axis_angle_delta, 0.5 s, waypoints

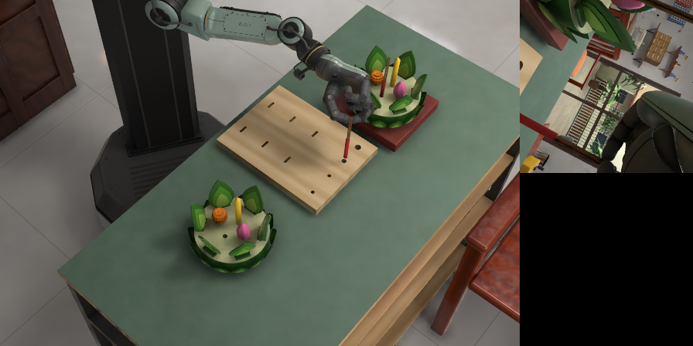R 575 398 185, 94 -24 -25, 25 97 0, 0, tips 22 43 128, 25 64 131, 8 52 80, -13 49 72. Base. Camera 1549 -83 1480, -56 15 -81, 27 96 -1

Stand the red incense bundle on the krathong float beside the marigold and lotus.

position: 1.8 -6.3 2.8; rotation: 0.12 -0.07 -0.99 9.0; thumb: 0.0 0.5 -0.3; index: 0.1 -0.6 -0.3; middle: 0.0 0.1 -0.4; ring: 0.0 0.1 -0.3
